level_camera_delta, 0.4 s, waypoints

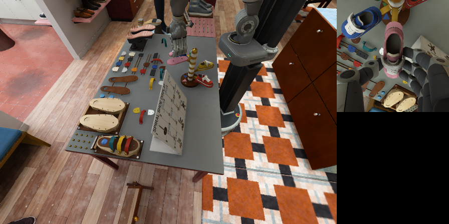R 43 536 821, -1 100 1, 37 1 -93, 36, tips 0 -30 175, 30 27 177, 0 29 178, -30 27 178. Base. Camera 858, -1 84 55, 100 1 0

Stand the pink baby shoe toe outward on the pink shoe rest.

R500506500500500500485t500510498i500496499m500494498r500496499 B500500500
